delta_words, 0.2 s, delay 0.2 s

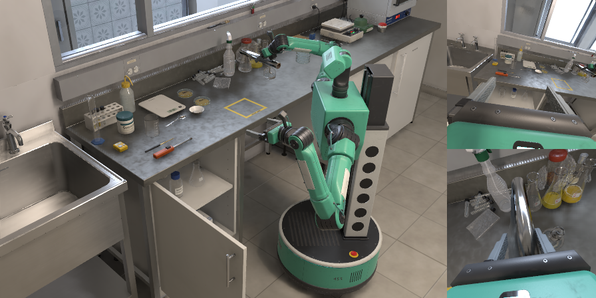R 216 1107 2707, -48 69 55, 75 0 66, 58. L 140 975 1687, -68 17 71, 72 -4 69, 110. Camera 2155, 0 54 84, 100 0 0

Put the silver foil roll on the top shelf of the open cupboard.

R right 7 up 13 near 11 ccw 5 tipleft 1 close 6 L right 4 down 4 away 23 tipnear 2 cw 4 tipright 1
